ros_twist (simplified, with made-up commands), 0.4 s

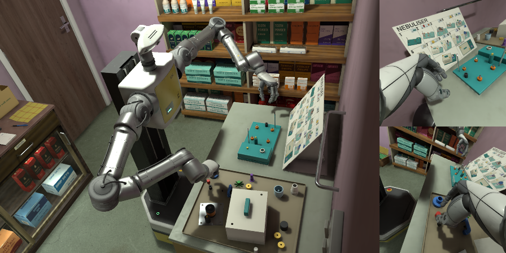R 376 -256 64, -18 10 -98, 29 96 4, 14, tips 15 29 134, 17 72 135, 7 47 80, -11 43 71. L 529 299 108, -1 -38 -93, -94 31 -11, 32, tips 15 -27 134, 25 -74 136, 7 -75 135, -11 -43 71. Base. Camera 832 -1061 1168, -39 65 -65, 91 37 -18

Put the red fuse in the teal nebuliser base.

right_twist: {linear: {x: -0.001, y: -0.001, z: -0.019}, angular: {x: 0.00, y: 0.00, z: 0.00}}
right_gripper: {position: 0.014}
right_thumb: {thumb_x: 0.000, thumb_y: 0.000, thumb_z: 0.000}
right_index: {index_x: 0.000, index_y: 0.000, index_z: 0.000}
right_middle: {middle_x: 0.000, middle_y: 0.000, middle_z: 0.000}
right_ring: {ring_x: 0.000, ring_y: 0.000, ring_z: 0.000}
left_twist: {linear: {x: 0.000, y: 0.000, z: 0.000}, angular: {x: 0.00, y: 0.00, z: 0.00}}
left_gripper: {position: 0.031}
left_thumb: {thumb_x: 0.000, thumb_y: 0.000, thumb_z: 0.000}
left_index: {index_x: 0.000, index_y: 0.000, index_z: 0.000}
left_middle: {middle_x: 0.000, middle_y: 0.000, middle_z: 0.000}
left_ring: {ring_x: 0.000, ring_y: 0.000, ring_z: 0.000}
cmd_vel: {linear: {x: 0.000, y: 0.000}, angular: {z: 0.000}}
